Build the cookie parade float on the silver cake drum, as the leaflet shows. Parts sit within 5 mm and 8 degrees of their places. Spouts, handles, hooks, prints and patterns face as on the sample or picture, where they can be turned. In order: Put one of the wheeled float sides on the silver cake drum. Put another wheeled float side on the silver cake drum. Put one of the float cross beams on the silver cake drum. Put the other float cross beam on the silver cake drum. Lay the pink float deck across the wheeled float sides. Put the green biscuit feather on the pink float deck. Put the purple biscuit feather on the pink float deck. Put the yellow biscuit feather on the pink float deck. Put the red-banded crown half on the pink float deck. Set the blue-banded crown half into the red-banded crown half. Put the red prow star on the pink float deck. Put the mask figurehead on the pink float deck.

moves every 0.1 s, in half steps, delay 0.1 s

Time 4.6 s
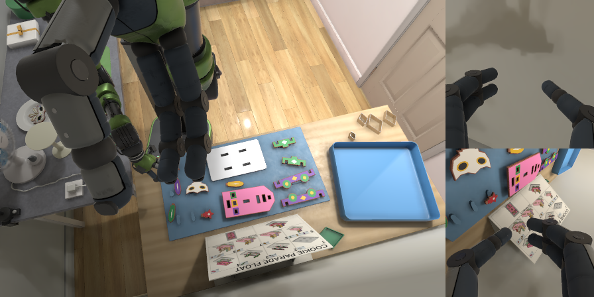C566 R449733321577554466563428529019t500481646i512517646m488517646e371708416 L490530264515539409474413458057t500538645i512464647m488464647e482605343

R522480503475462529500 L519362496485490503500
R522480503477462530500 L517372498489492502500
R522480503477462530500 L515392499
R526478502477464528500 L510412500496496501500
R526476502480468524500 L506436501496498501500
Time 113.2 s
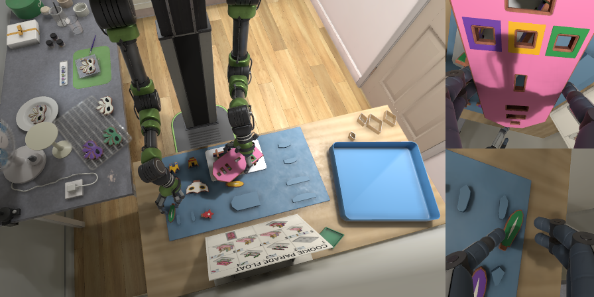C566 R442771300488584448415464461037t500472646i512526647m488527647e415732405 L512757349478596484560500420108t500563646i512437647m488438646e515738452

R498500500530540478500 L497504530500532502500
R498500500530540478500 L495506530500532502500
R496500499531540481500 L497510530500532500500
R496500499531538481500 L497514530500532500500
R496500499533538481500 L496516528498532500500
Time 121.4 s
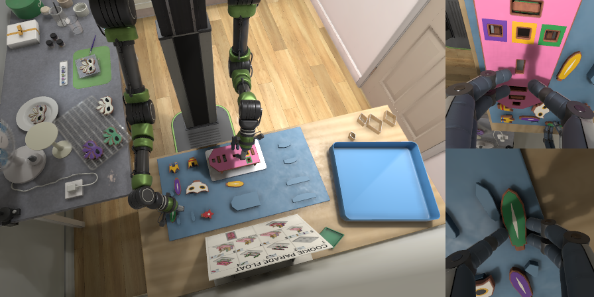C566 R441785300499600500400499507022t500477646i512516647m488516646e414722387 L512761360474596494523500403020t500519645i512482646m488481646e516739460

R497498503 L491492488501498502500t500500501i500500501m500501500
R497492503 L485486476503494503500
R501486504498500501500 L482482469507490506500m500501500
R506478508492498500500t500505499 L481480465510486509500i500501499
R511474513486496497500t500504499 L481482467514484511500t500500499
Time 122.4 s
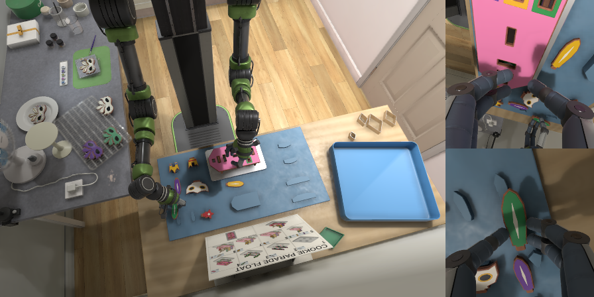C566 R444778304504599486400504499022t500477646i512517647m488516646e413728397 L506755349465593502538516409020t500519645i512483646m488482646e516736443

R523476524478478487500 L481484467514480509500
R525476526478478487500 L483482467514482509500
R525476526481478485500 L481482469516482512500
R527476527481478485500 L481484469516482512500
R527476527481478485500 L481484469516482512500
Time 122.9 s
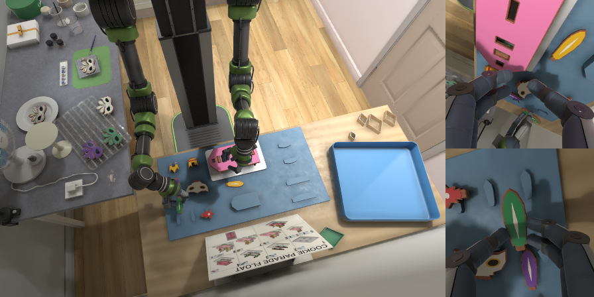C566 R450773308516595474402512483022t500477646i512517647m488516646e412732405 L502752343457590507547529417020t500519645i512483646m488482646e516733432

R527476527481478485500 L481484469514480511500
R527476527481478485500 L482484469514480511500
R526476529481478485500 L482484469514480511500
R526476529481478485500 L482484469516482512500
R528476529481478485500 L481484469516482512500
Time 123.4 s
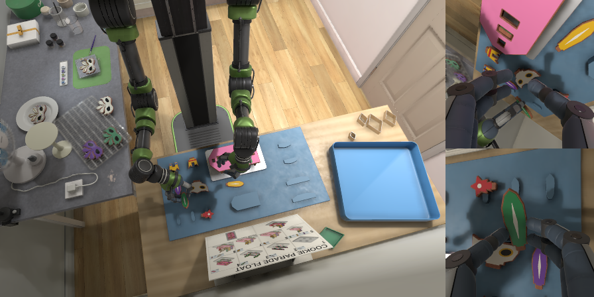C566 R455769312530589465407518467022t500477646i512517647m488516646e412734411 L498749336449586509555540427020t500519645i512483646m488482646e516728423

R529476527481478483500 L481484469516482512500
R531476528481478483500 L481484469514480511500
R529476527481478483500 L481484469514480509500
R530476530481478483500 L481484469514480509500
R530476530481478483500 L481484469516482512500
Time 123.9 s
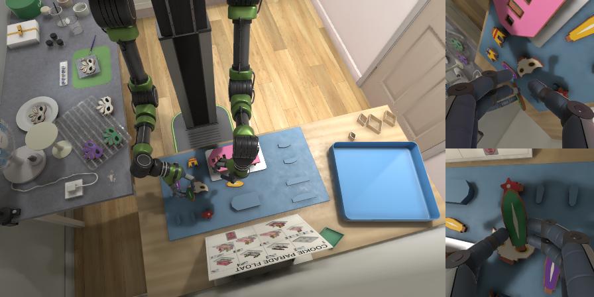C566 R461764317544580460416522451022t500477646i512517647m488516646e411736416 L494747330442581511560552439020t500519645i512483646m488482646e515723415

R530476530482478481500 L481486469516482512500
R529476527482480481500 L480486471516482512500
R529478527483482484500 L479486468514480511500
R527478527485484486500 L476488470514482511500
R527478527486486489500 L475488467512484509500
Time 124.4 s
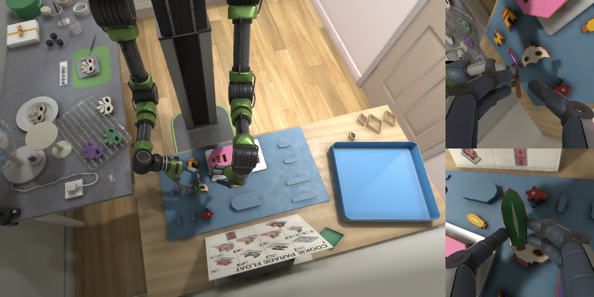C566 R467760322558569457425524438022t500477646i512517647m488516646e411737420 L490744323434575511562562453020t500519645i512483646m488482646e515718408

R523482524490488491500 L474490471509488506500
R518486519 L474496478505492503500
R514490511497494495500 L478500487
L485504494
L490502498
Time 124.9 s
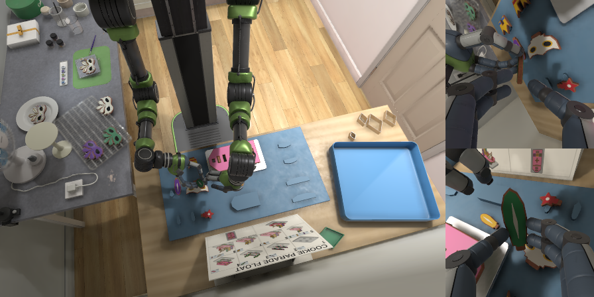C566 R471757325563565458430524433022t500477646i512517647m488516646e411737422 L485743319432572511563566459020t500519645i512483646m488482646e514714403

hold
hold
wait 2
L497506505497498503500
R499498504 L494512509497496505500
L485524513496494507500
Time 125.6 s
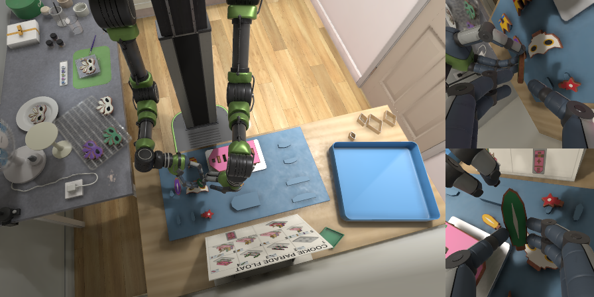C566 R471757325564565458431525432022t500477646i512517647m488516646e411737422 L484744318431572510563566459020t500519645i512483646m488482646e514715404

L476532513497492505500
L469536511
L468532507498496501500
L472526506
L481518504
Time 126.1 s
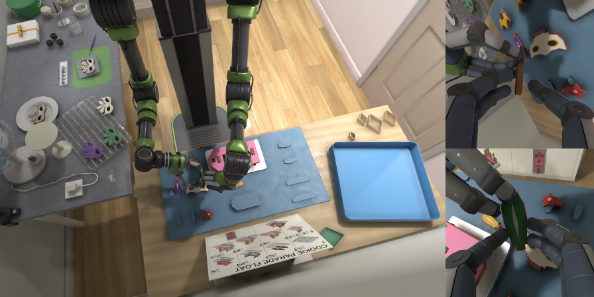C566 R471757325564565458430525432022t500477646i512517647m488516646e411737422 L479750320429570506562567460020t500519645i512483646m488482646e512718408

L489510504
hold
hold
hold
Lt500497500i500503500m500504500
Lt500496500i500504500
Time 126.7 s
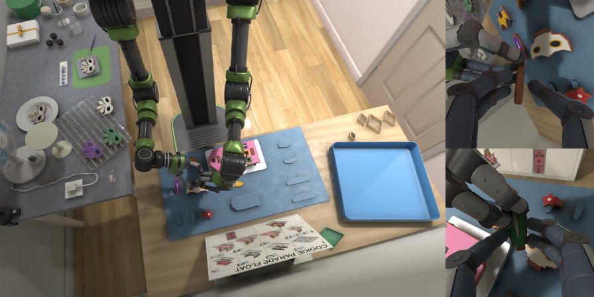C566 R471757325564565458430525432022t500477646i512517647m488516646e411737422 L477752320429570506562567460020t500519645i512483646m488482646e511719409

Lm500504500
Lt500496500i500504500m500505500
Lt500496500i500504500
Lt500496500i500504500m500505500
Lt500498500i500504500m500505500
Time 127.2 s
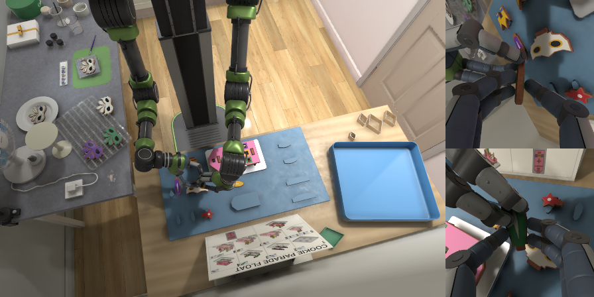C566 R471757325564565458430525432022t500477646i512517647m488516646e411737422 L477752320429570506562567460008t500513645i512488646m488488647e511719409

Li500501499m500502499
Lt500495498i500503498m500503498
hold
Lt500494498i500504499m500504499
Lt500495498
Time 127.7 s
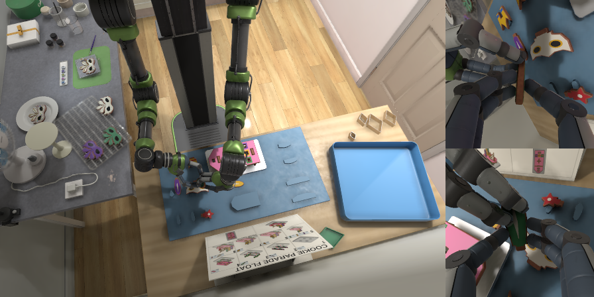C566 R471757325564565458430525432022t500477646i512517647m488516646e411737422 L477752320429570506562567460007t500512645i512488646m488489646e511719409

hold
Lm500505498
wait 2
Rt500502500i500497499m500499500
R500496502t500501500i500499500m500499500
R499496504t500499500i500502500m500502500
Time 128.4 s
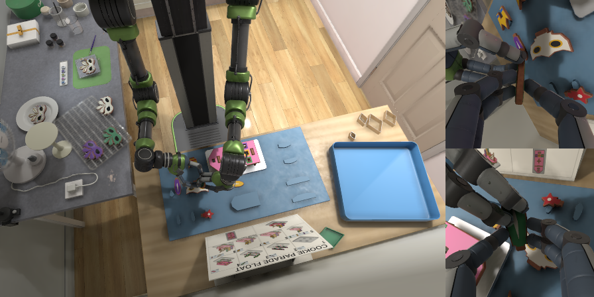C566 R471757325564565458431525432023t500477646i512517647m488516647e411737422 L477752320429570506562567460006t500512645i512489646m488489647e511719409

R497496503t500497500i500503500m500503500
R495494505t500496500i500504500m500504500
R490490508t500494500i500509500m500508500
R482480514t500498499i500508499m500507500
R473472520i500505499m500506500
